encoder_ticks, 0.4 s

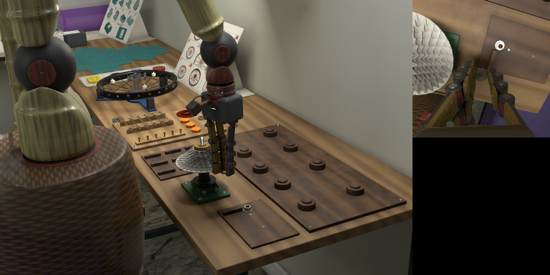R joints 10 -1 42 117 -1 22 -32, 398 -66 921, 0 -1 -100, 38 -92 1, 20. Torso joints 269. Camera -1 -1190 1487, 28 88 -38, 94 -32 -6
2162,2036,2523,3378,2040,2300,1687,20,269

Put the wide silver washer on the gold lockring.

2086,1956,2462,3417,2046,2407,1550,14,269
